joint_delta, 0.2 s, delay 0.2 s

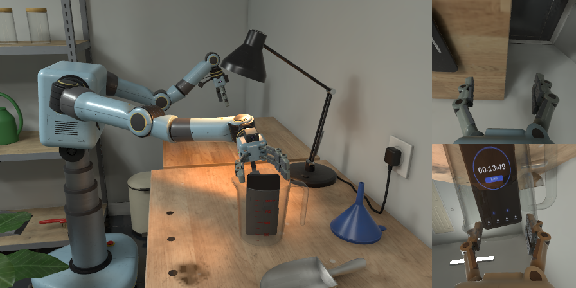R joints 82 35 20 -67 -59 84, 592 -844 1040, -1 -99 -15, 99 -3 14, 81. L joints 71 0 69 0 -116 0, 693 241 950, 29 0 -96, 0 100 0, 104. Torso joints 302. Camera 383 -1554 1361, 14 94 -33, 99 -14 0

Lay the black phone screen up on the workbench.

R495500508505497495476
